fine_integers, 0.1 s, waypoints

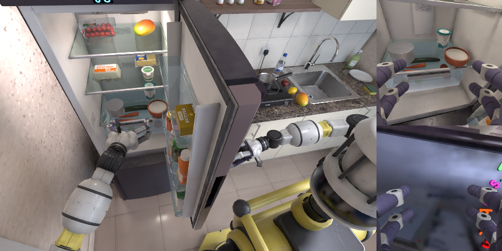R 473 51 71, -4 99 -16, -20 15 97, 129, tips 29 -78 235, 29 77 235, -29 78 235, -29 -78 235. L 808 485 144, 86 -35 -37, -34 -93 9, 150, tips 29 88 234, 29 -88 235, -29 -88 235, -29 88 235. Camera 35 468 1023, 59 -26 -76, -33 -94 6
47310,5093,7065,-2784,23049,19654,12937,2948,-7750,23505,2948,7747,23495,-2948,7751,23494,-2948,-7785,23497,80839,48492,14380,23707,-3453,15754,15035,2947,8811,23426,2948,-8783,23459,-2948,-8784,23459,-2948,8775,23462

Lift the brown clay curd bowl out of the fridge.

46887,6301,3665,-1671,22238,20021,13042,2948,-7806,23535,2948,7783,23494,-2948,7784,23494,-2948,-7818,23497,83662,46861,12980,23649,-4385,16641,15002,2947,8818,23423,2948,-8756,23412,-2948,-8758,23411,-2948,8751,23413
